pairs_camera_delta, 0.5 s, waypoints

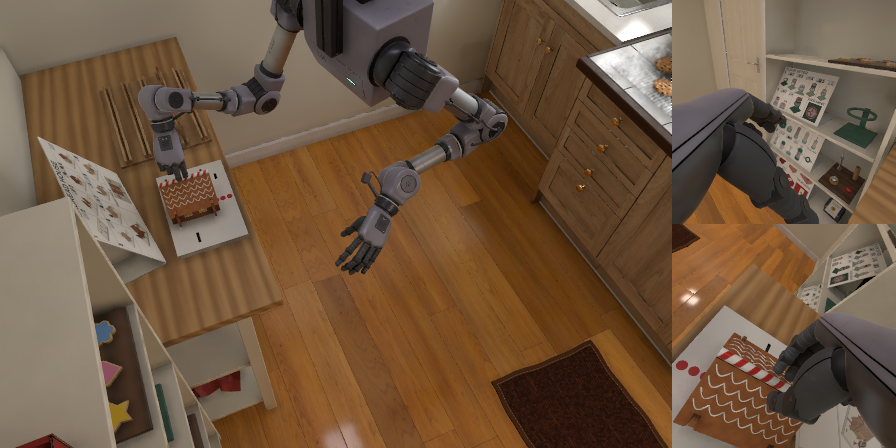R -455 -158 1644, -5 50 86, 29 83 -47, 21, tips 15 29 124, 22 65 126, 5 65 125, -11 40 66, -27 37 59. L 19 62 1411, -67 55 50, 5 -64 77, 96, tips 15 12 123, 26 -105 124, 5 -106 125, -16 -106 122, -40 -102 103. Base. Camera 1425, -1 -58 -81

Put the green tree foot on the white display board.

R: position x=-32 y=-104 z=+65 rotation rx=+4.5 ry=+6.7 rz=+34.2 grip=+1 thumb thumb_x=+0 thumb_y=-1 thumb_z=+0 index index_x=+0 index_y=-1 index_z=+0 middle middle_x=+0 middle_y=+1 middle_z=+0 ring ring_x=+0 ring_y=+0 ring_z=+0 little little_x=+0 little_y=+0 little_z=+0 | L: position x=+0 y=+0 z=+0 | base forward=+0 left=+0 turn_left=+0.0
